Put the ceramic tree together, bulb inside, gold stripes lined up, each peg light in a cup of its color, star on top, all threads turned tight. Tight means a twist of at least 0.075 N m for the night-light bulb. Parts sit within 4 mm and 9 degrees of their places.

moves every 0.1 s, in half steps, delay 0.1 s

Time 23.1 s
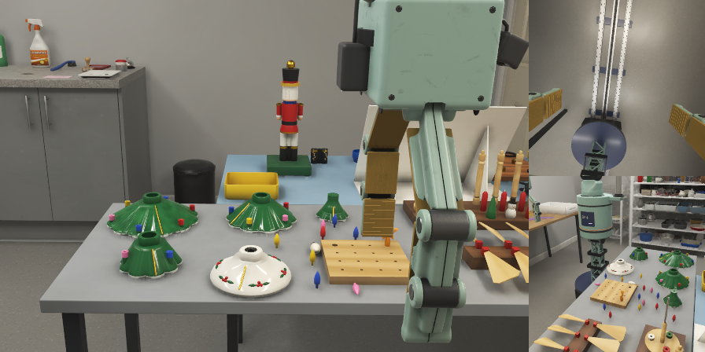C518 R529558356500600500498500400176e470371363

hold
B505500500
B517500500
B532501500
B542501499
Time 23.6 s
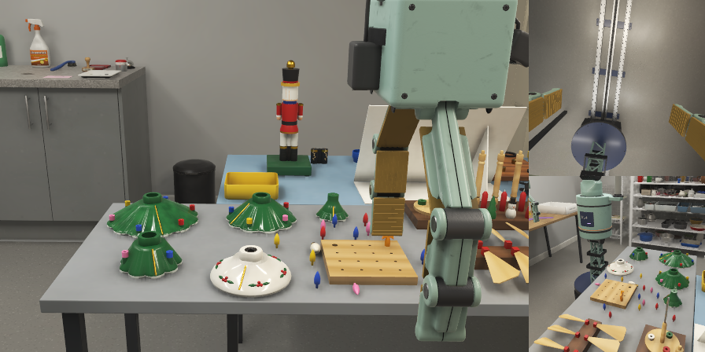C518 R534557356501600500498500400176e473371363

B543500499
B535500499
B521501500
B506501502
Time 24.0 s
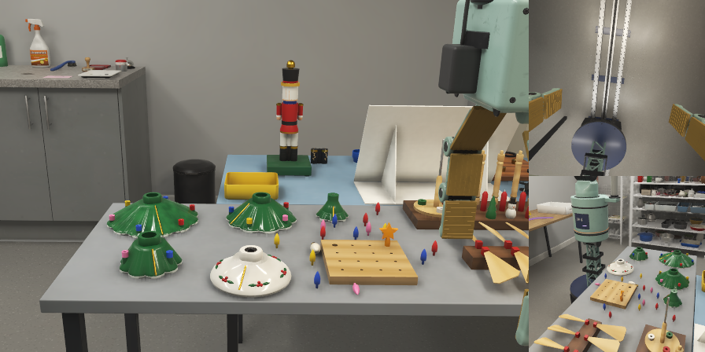C518 R552558355500600500498500400176e490371362

B499499508
B498499518
B499500528
B500500538
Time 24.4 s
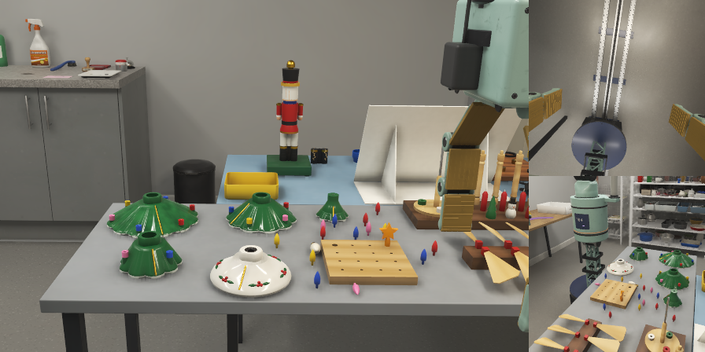C518 R552558362500600500502500400176e492371365

B501500546
B501500553
B500500561
B500500567
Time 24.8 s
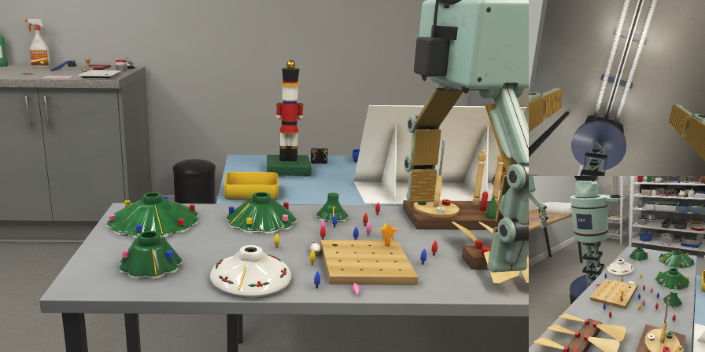C518 R552558387500600500516500401176e493371381

B500500571
B500500575
B500500578
B500500580
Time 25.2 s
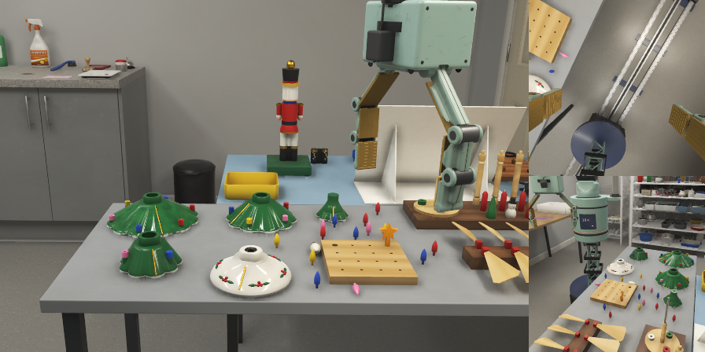C518 R545558425500600499538499408176e489371405

B500500579
B500500577
B500500575
B500500572
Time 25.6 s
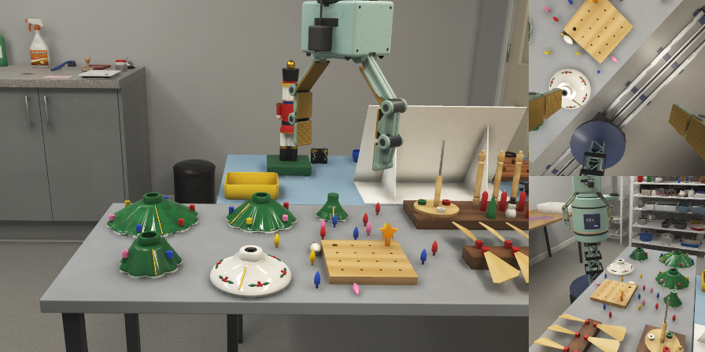C518 R529558463500600499559499419176e478371430

B500500566
B500500559
B500500552
B500500544
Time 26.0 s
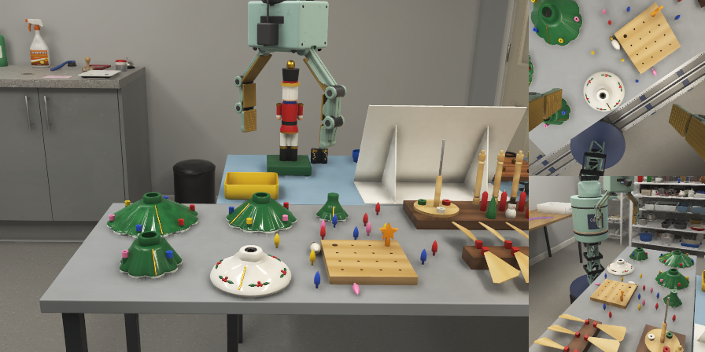C518 R509558490501600499574499433176e465371449

B500500536
B500500527
B500500517
B500500507
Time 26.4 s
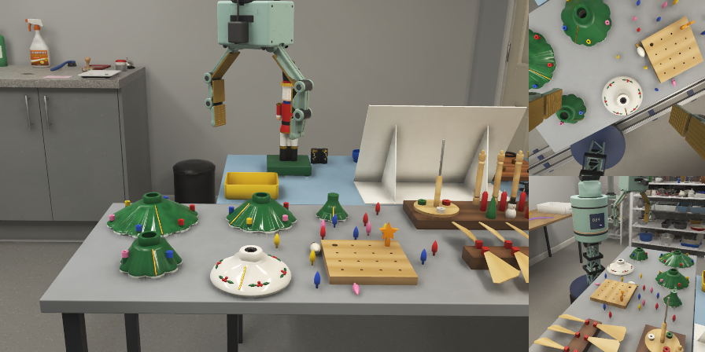C518 R496558502501600499580499440176e456371458

hold
hold
R507498499500488500460
R518494498498472499460
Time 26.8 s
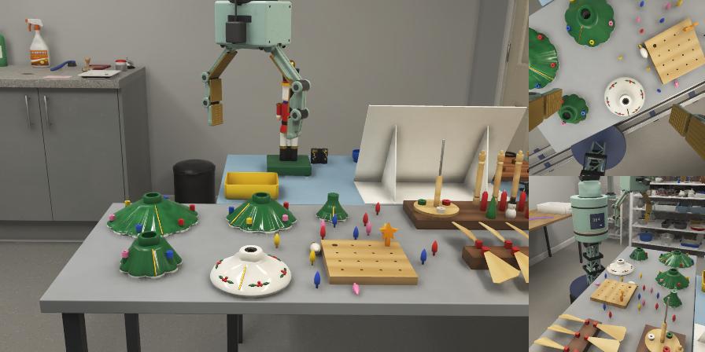C518 R496558503500600500581500442176e455371459

R529490498500456500460
R535486499500444500460
R538484496500440500460
R538486496500438500460
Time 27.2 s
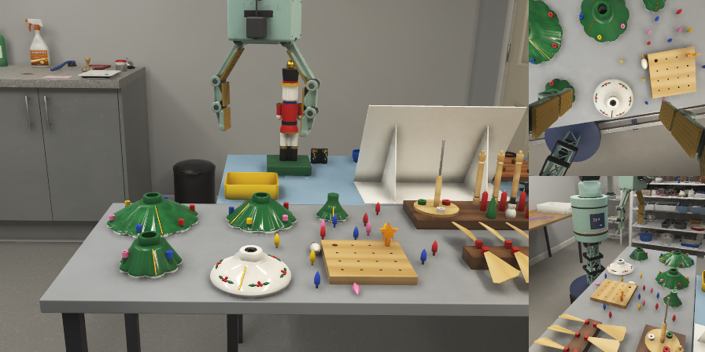C518 R502555502500600500597499475142e457371457

R539488498500438500460
R539486498498438499460
R540486497499438497460
R538486496501438498460
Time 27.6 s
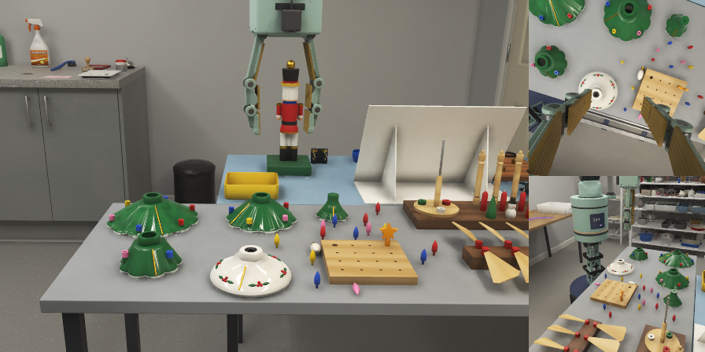C518 R511552502500600499597500524084e461372454

R540486497500438500460
R539486498498440499463
R535488499499444497500
R531488497501450498500
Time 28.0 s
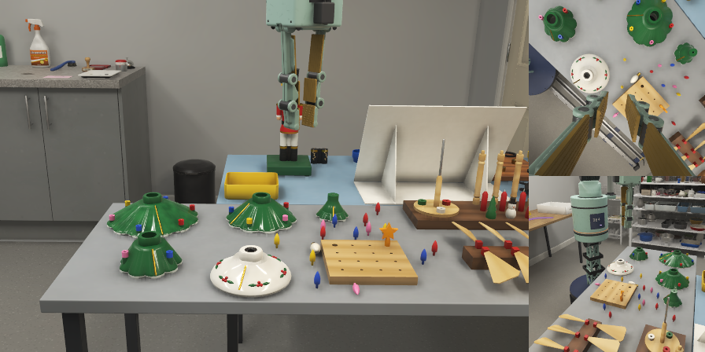C518 R520549501500600499575500566027e464373452

R526490495500460500500
R520492497500470500500
R513496501501480498500
R506498500499488497500
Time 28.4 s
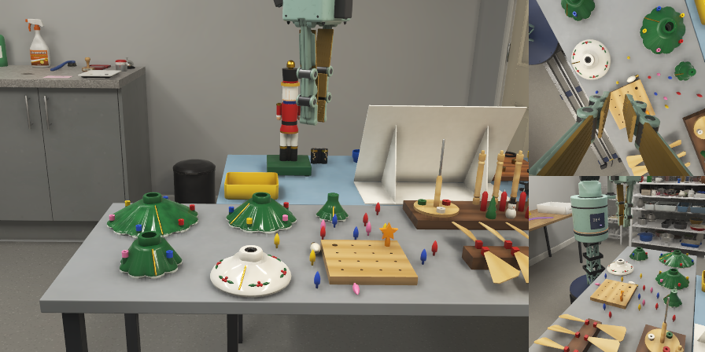C518 R525547501500600500553500585026e466373450

hold
R500500500500498500500
hold
hold
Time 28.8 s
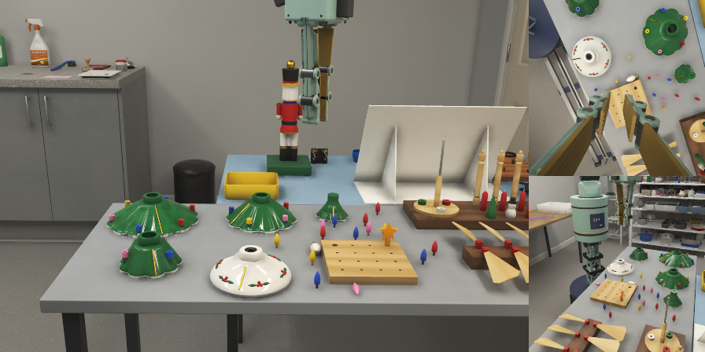C518 R525546501500600499550500587026e466373450

hold
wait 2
R499500502
hold
hold
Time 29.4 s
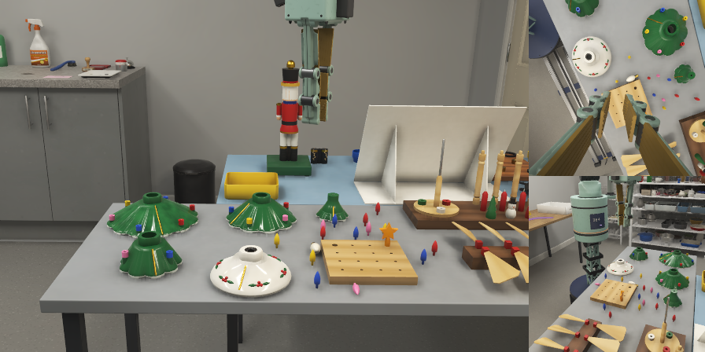C518 R525546501500600499550500587026e466373450

hold
R500502500
R500510500e500508500
R500520500e498520499
R500530500e498530499
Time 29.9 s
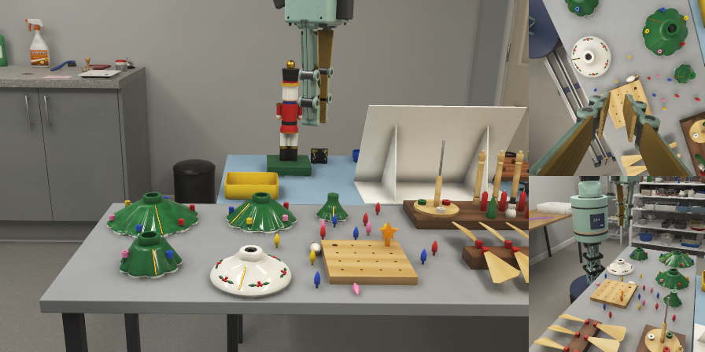C518 R525548501501600499550500587026e466374451

R500536500e498536499
R500544500e501542503
R500552500e505546504
R500548500e503544503
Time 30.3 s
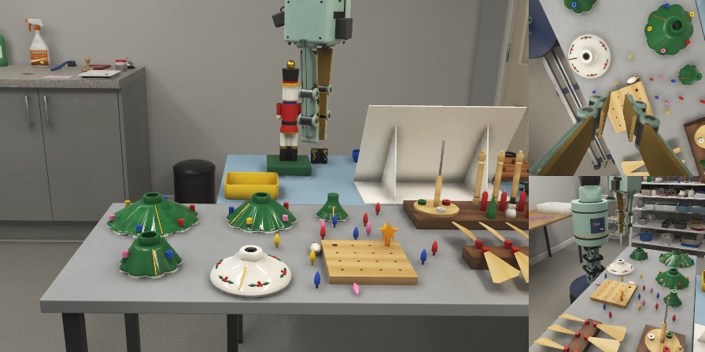C518 R525557501500600499550500587026e466382451

R500542500e500540500
R500538500e498538499
R500540500e498538499
R500538500e498538499
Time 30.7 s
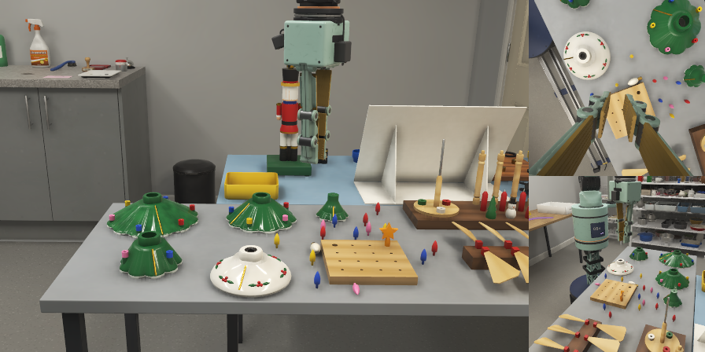C518 R525567501500600499550500587026e467391451

R500540500e498538499
R500540500e498540499
R500542500e498542499
R500542500e498542499
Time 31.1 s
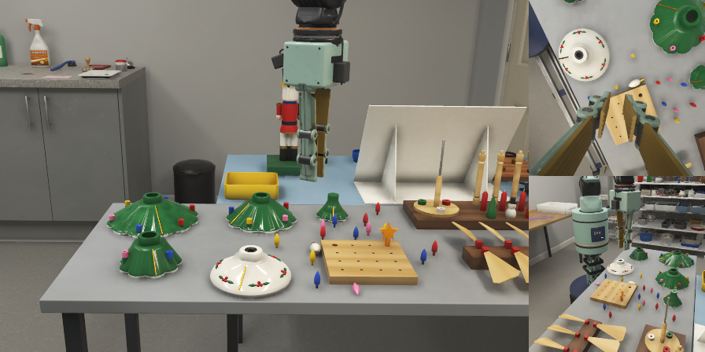C518 R525576501500600499550500587026e467400451

R500542500e500542500
R500542500e500540500
R500542500e500540500
R500542500e500540500
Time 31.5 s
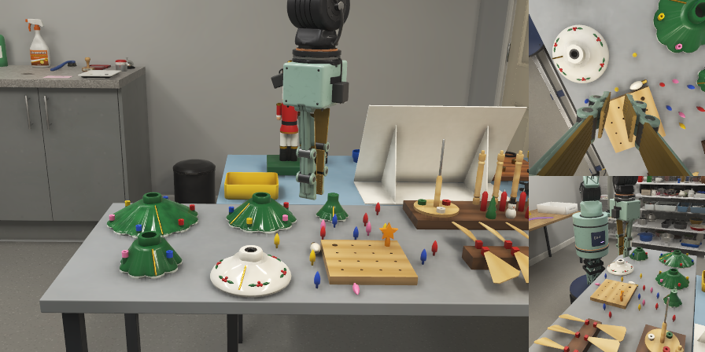C518 R525585501500600499550500587025e467410451

R500538500e498538499
R500538500e498538499
R500540500e498540499
R500542500e500542500
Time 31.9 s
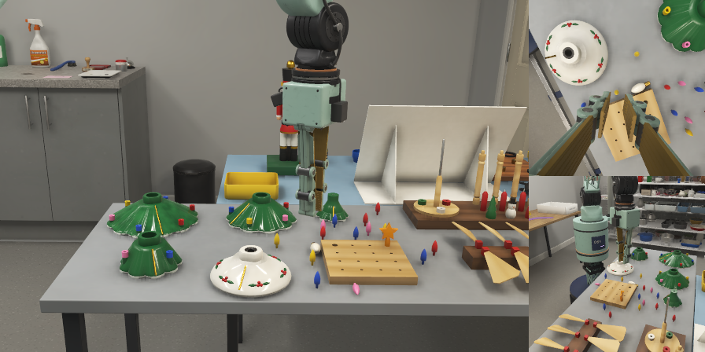C518 R525594501500600499550500587026e467418451

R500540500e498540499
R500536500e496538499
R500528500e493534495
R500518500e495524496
